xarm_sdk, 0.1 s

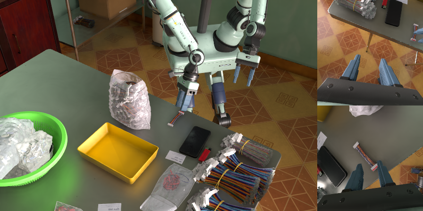R 365 -244 44, 33 -33 -88, -94 -21 -27, 36. L 357 24 131, 46 -33 -83, -58 -82 0, 49. Camera 1445 -579 1029, -74 16 -66, 21 98 1
right.set_servo_cartesian([364.6, -243.6, 44.2, -163.1, -22.4, -84.2])
right.set_gripper_position(329)
left.set_servo_cartesian([357.5, 24.3, 130.7, 179.9, -34.3, -35.2])
left.set_gripper_position(443)

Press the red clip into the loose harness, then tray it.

right.set_servo_cartesian([365.9, -244.3, 30.8, -176.6, -32.1, -51.8])
left.set_servo_cartesian([357.2, 24.1, 130.4, 179.9, -34.3, -35.2])
